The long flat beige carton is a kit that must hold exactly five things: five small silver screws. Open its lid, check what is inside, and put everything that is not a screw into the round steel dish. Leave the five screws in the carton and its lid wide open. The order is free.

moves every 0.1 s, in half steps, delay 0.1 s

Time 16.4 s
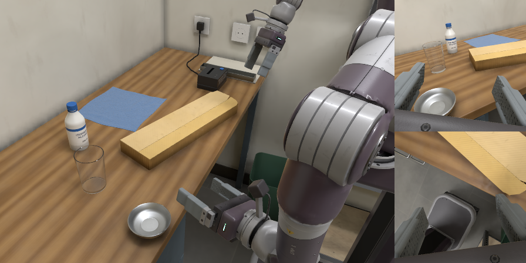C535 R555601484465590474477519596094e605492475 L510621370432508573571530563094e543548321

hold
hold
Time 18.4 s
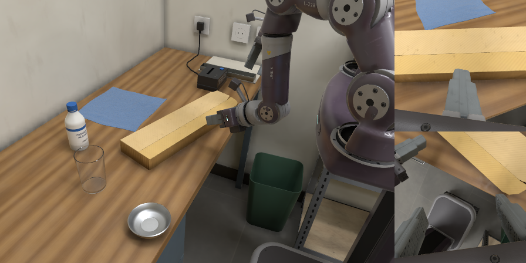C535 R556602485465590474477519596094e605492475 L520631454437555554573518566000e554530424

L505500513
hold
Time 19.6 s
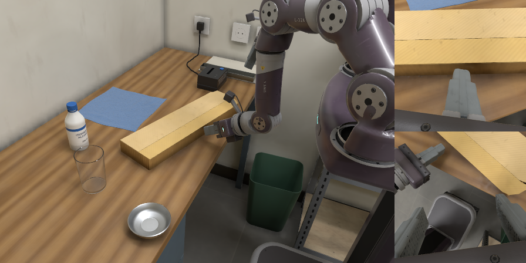C535 R555602485465590474477519596094e605492475 L518647458438558553573517567000e555542430

L485518513
L487504511
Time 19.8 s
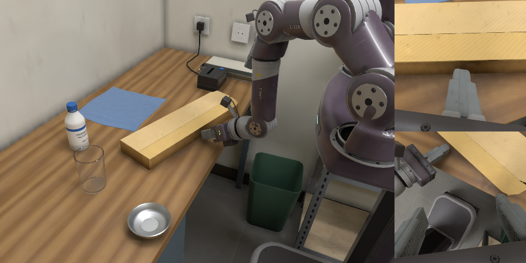C535 R555602485465590474477519595094e605492475 L517650460438557553573517566000e553547430

L490498508
L496494501
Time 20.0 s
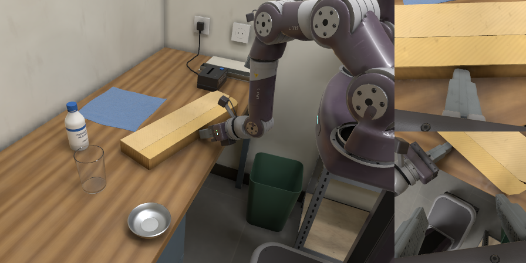C535 R556602485465590474477519595094e605492475 L515651461438557553573517566000e553548430

L498486498
L500474498
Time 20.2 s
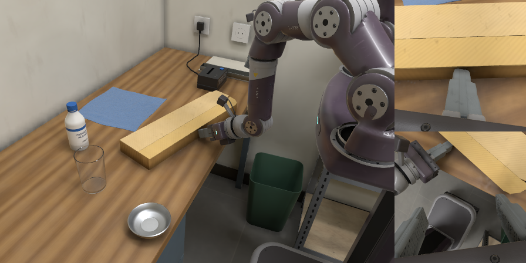C535 R556602485465590474477519595094e605492475 L515650462438558553573517566000e552548430

L500462498
L498452502
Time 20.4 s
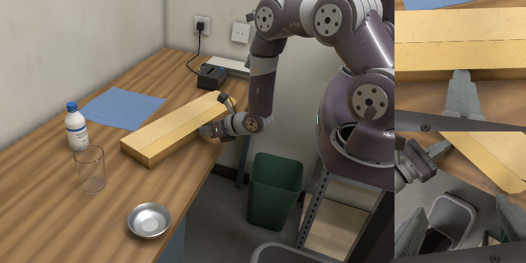C535 R555602485465590474477519595094e605492475 L515647462438558553573517566000e552545430

L492444506
L485436513
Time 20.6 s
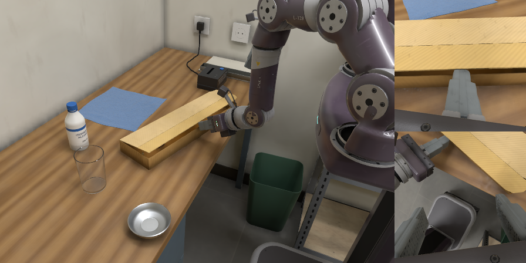C535 R556602485465590474477519595094e605492476 L514641462438558553573517566000e553540429

L478430517
L470432524
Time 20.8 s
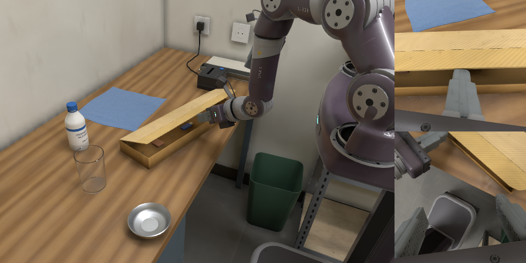C535 R556602485465590474477519595094e605492476 L512634464438558553573517566000e553534427

L465438529
L462448532
